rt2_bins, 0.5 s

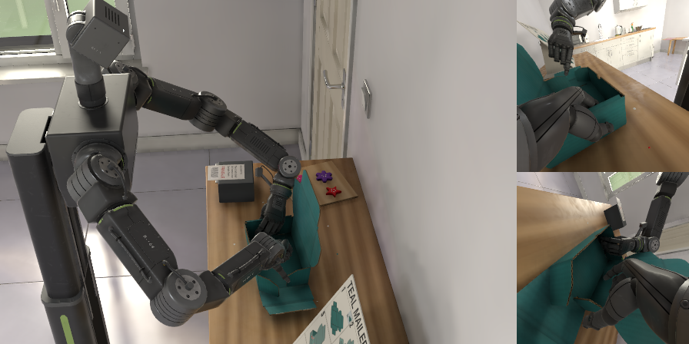R 488 -110 79, 43 4 -90, -9 100 0, 47, tips 13 0 104, 13 82 105, 5 36 62, -9 33 55, -18 33 50. L 433 99 27, -50 -9 -86, 1 99 -10, 3, tips 14 -31 104, 17 -47 106, 3 -45 105, -10 -44 102, -23 -43 92. Base. Camera 363 -1424 1397, 4 80 -60, 100 -6 -2

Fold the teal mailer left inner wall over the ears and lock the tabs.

0 138 129 115 127 130 130 153 128 134 128 128 120 128 128 128 128 128 128 128 128 128 128 128 128 128 128 128 128 255 128 128 128 128 128 128 128 128 128 128 128 128 128 128 128 128 128 128
